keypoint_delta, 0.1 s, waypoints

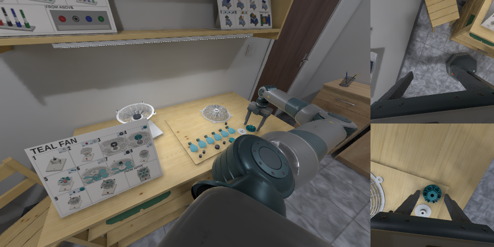R 468 573 652, 0 100 -1, 63 -1 -78, 81. L -570 221 -340, 0 100 0, 56 0 83, 128. Base. Head -56 40. Camera 607, 0 64 77, 100 0 0

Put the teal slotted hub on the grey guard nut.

R499507500501500501500500500 L499501499501499501500499501 B500500500
